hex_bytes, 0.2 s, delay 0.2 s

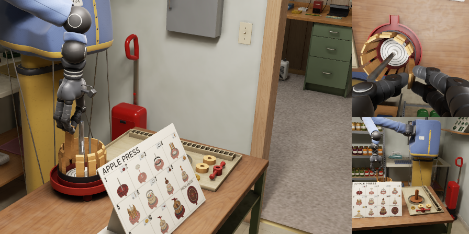R -319 674 1550, -9 99 8, -46 3 -89, 3, tips 0 -13 176, 15 13 178, -15 12 178. Camera 948, 2 37 93, 100 -5 0

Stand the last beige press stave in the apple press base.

8158128BC8197FC7F4FFF800800800800800800800800800
